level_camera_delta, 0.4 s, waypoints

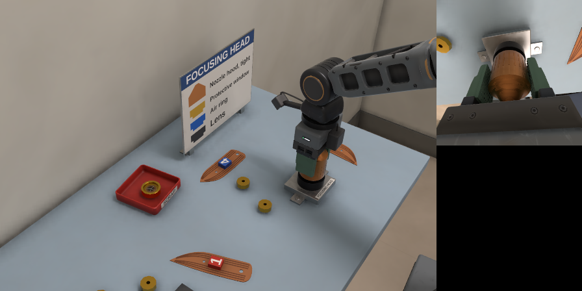R 191 681 771, -1 100 1, 59 0 81, 51. Camera 753, 0 64 77, 100 0 0

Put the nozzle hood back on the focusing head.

R500498500500485500510
